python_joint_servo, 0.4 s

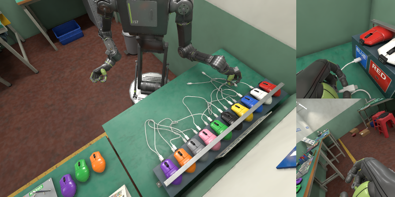R joints -20 25 -24 127 -55 -66 150, 409 -258 102, 92 16 -35, 17 -99 -1, 10, tips 18 29 106, 18 64 107, 6 43 74, -10 40 66, -22 39 60. L joints -1 9 42 113 -30 -87 92, 279 604 59, 39 33 -86, 62 -78 -1, 2, tips 18 -34 107, 20 -57 109, 6 -45 63, -10 -43 55, -22 -42 51. Torso joints 456. Base. Camera 878 186 855, -47 -12 -87, -16 99 -5
right.servo_j([-0.342, 0.430, -0.412, 2.222, -0.952, -1.161, 2.623])
right.gripper.move(0.010)
right.move_thumb(0.018, 0.029, 0.106)
right.move_index(0.018, 0.064, 0.107)
right.move_middle(0.006, 0.043, 0.074)
right.move_ring(-0.010, 0.040, 0.066)
right.move_little(-0.022, 0.039, 0.060)
left.servo_j([-0.024, 0.153, 0.732, 1.964, -0.516, -1.516, 1.609])
left.gripper.move(0.002)
left.move_thumb(0.018, -0.034, 0.107)
left.move_index(0.020, -0.057, 0.109)
left.move_middle(0.006, -0.045, 0.063)
left.move_ring(-0.010, -0.043, 0.055)
left.move_little(-0.022, -0.042, 0.051)
torso.move(0.456)
base.move(0.000, 0.000, 0.000)

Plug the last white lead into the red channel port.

right.move_ring(-0.010, 0.041, 0.066)
right.move_little(-0.021, 0.039, 0.060)
left.servo_j([0.047, 0.243, 0.668, 1.731, -0.562, -1.496, 1.795])
left.gripper.move(0.000)
left.move_thumb(0.019, -0.049, 0.099)
left.move_index(0.021, -0.042, 0.100)
left.move_ring(-0.010, -0.042, 0.056)
left.move_little(-0.021, -0.041, 0.051)
